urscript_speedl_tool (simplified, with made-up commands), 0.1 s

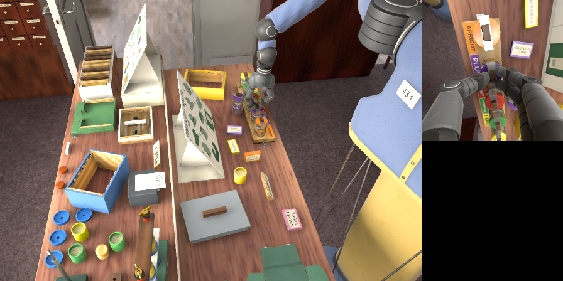R 211 1051 1255, -5 100 1, -100 -5 3, 8, tips 0 -16 176, 15 14 178, -15 15 177. Base. Camera 1956, 0 72 70, 100 0 0

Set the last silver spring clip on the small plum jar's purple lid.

speedl(in_tool([0.000, 0.000, 0.000, 0.00, 0.00, 0.00]), a=5)
rq_move(238)
set_thumb([0.000, -0.023, 0.005])
set_index([0.000, 0.021, 0.005])
set_middle([0.000, 0.021, 0.005])
set_base([0.000, 0.000, 0.00])
